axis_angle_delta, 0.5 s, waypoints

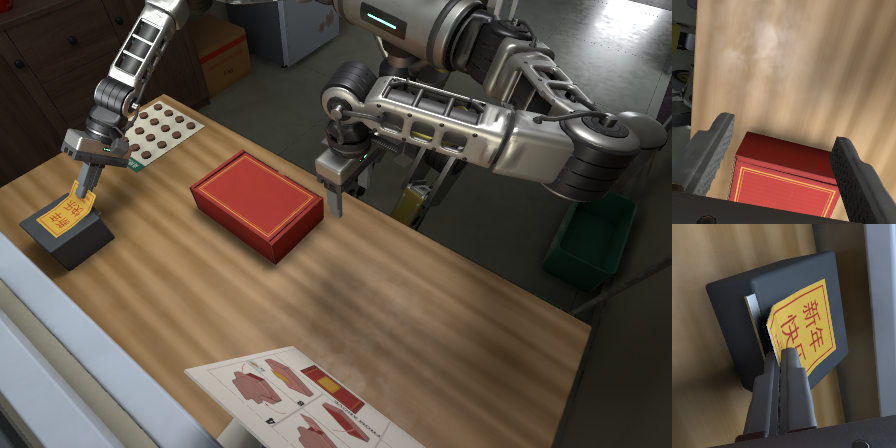R 708 -253 101, 71 14 -69, 68 13 72, 0. L 366 187 202, -7 -1 -100, 98 18 -7, 70. Base. Camera 687 496 699, -42 -45 -79, -74 67 1

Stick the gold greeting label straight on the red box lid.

right position: -0.1 -0.1 0.0; rotation: 0.52 -0.67 -0.53 0.1; gripper: 0.1
left position: -0.1 0.0 0.0
base: 0.0 0.0 0.0
